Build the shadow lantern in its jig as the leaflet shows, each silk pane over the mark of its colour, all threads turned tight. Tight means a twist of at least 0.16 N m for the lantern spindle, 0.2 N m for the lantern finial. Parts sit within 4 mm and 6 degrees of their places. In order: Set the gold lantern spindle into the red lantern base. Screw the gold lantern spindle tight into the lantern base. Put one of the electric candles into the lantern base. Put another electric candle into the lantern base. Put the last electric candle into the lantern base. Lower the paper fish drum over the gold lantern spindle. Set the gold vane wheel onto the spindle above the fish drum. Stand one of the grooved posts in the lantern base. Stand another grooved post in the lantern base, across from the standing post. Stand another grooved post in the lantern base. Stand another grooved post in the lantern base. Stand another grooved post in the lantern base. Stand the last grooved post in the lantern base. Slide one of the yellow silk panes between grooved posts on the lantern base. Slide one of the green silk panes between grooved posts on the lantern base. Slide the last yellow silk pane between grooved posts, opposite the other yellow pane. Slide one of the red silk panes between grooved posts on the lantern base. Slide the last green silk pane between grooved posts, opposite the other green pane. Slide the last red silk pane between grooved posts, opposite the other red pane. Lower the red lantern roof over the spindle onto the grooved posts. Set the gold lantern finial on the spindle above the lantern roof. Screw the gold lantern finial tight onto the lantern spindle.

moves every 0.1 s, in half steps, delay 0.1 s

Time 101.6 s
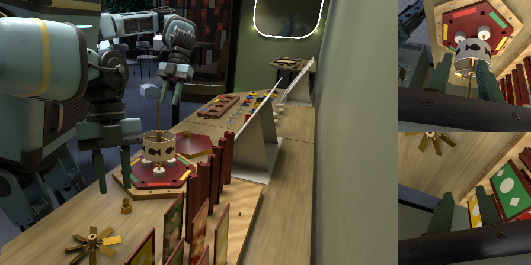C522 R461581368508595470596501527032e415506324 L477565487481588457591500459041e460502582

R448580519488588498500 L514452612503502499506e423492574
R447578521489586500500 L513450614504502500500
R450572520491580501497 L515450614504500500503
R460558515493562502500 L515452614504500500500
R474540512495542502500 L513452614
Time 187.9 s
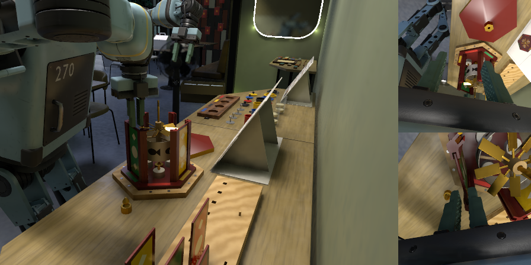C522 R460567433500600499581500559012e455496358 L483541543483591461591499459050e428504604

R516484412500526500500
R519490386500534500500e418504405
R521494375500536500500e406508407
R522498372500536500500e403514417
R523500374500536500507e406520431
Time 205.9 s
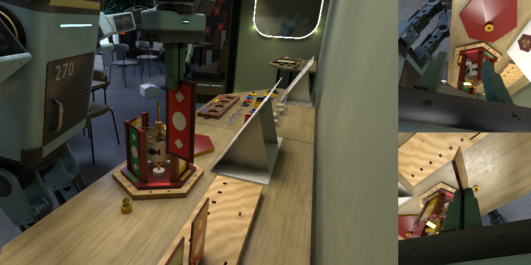C522 R488530391501600499445500417003e431480340 L483541543483591461591500459050e428504604

R462504625503436503500e547478552
R461504622501436503500e548482554
R462502618502438501500e547482558
R465510611501442503500e550490561
R472506586502456501500e537492550
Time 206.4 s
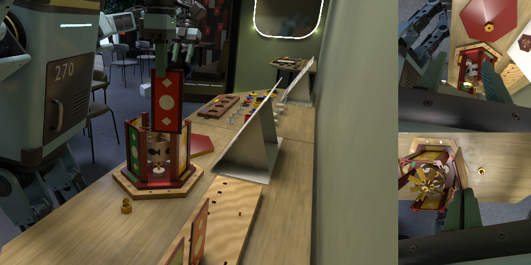C522 R477531423500600499500499400003e444475355 L483541543483591461591500459050e428504604

R481506557502472501500e523492536
R490506526502486501500e512498519
R497502507e505504504
Re500500500
hold
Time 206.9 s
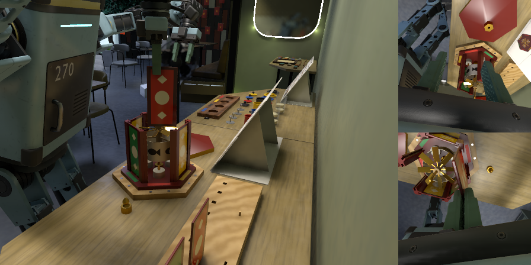C522 R475533431500600500514500401003e447475360 L483541543483591461591500459050e428504604

hold
hold
R496502499
R493502497
R491504497
R493504497
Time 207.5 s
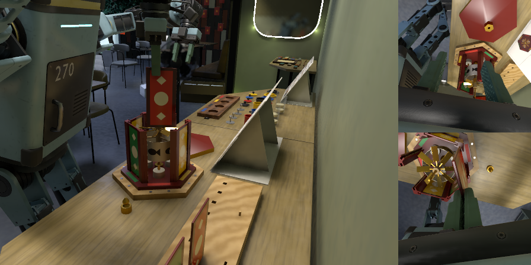C522 R474533431500600500514500401003e446475359 L483541543483591461591499459050e428504604

R494506498
R498508499
R500510500
R500512500
R500512500
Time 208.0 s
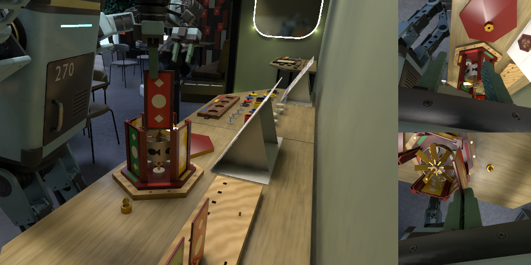C522 R473535431500600500514500401003e447476358 L483541543483591461591499459050e428504604

R500510500
R500506500
hold
hold
R500526500
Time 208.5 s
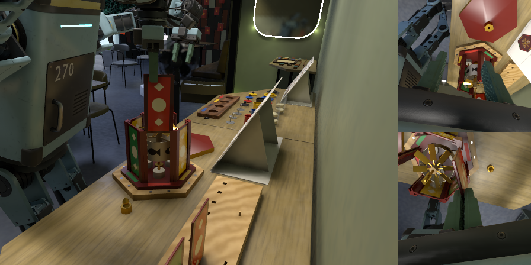C522 R473537431500600500514500401003e447476358 L483541543483591461591499459050e428504604

R500552500
R500576500
R501586498e518534503
R499592497
R498590499
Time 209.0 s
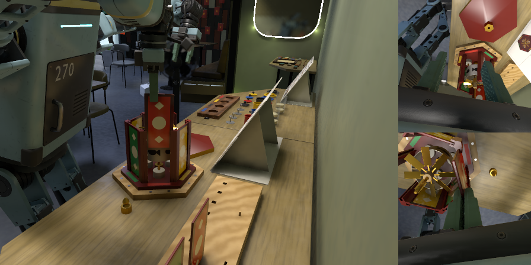C522 R473552430500600500514500401003e450483358 L483541543483591461591500459050e428504604

R500588500
R500580500
R500558500e512524509
R500534500
R500512500
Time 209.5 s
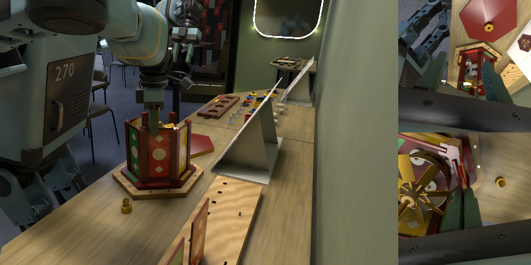C522 R473574430500600500514500401003e455494360 L483541543483591461591499459050e428504604

R498504499
hold
hold
R500502500499498502510
R500502500499498502509
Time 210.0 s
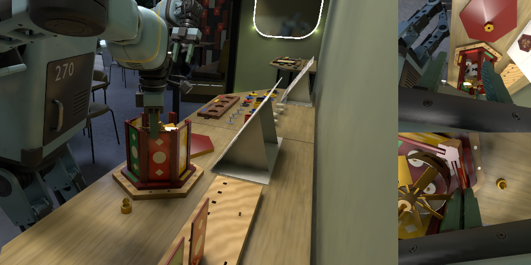C522 R473575430500600500514500401011e456494360 L483541543483591461591500459050e428504604

R500500500500500500500
hold
hold
hold
R500478500
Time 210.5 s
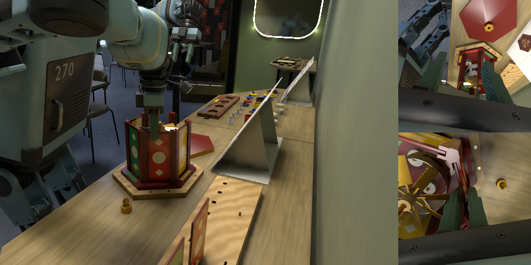C522 R473575430500600500514500401012e456494360 L483541543483591461591499459050e428504604

R501458498
R502458490500508500500
R505466476500518500500
R512474445500536500500
R518480413500554500500
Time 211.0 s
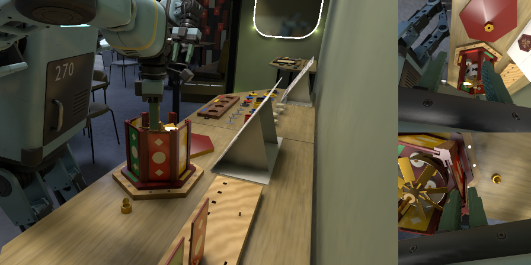C522 R474565424500600500500500400012e450490354 L483541543483591461591499459050e428504604

R522486389500568500500e434494426
R524488379498576499503
R525490377498578499500
R525494377500578500508
R525498377500578500500
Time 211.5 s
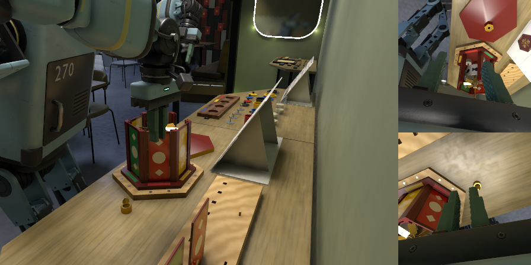C522 R481562393500600501436501423020e432492335 L483541543483591461591499459050e428504604

R525502375497576501504e446514463
R525506375498574499500e453510472
R525508377498574499500
R525510377498574499500
R525512375498572499500
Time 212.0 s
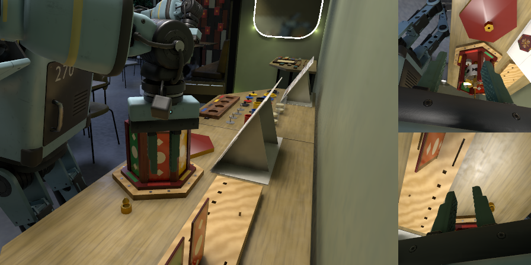C522 R487564362500600501403500477024e421495328 L483541543483591461591499459050e428504604

R524514379498570499500
R522512389498566499500
R517512415498550499500
R513510443498532499500
R508506473498516499500
